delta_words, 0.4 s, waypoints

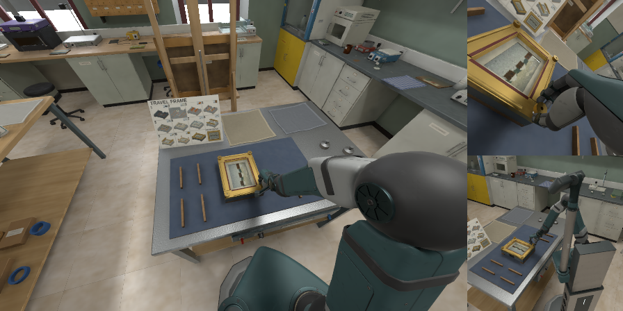R 141 673 359, -1 100 0, -11 0 99, 18, tips 15 29 124, 24 62 125, 6 61 125. Base. Head 36 51. Camera 776, 0 78 63, 100 0 0

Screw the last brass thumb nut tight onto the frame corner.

R down 8 near 1 tipaway 0 close 15t500510498i499495499m500494498 B500500500 E501500
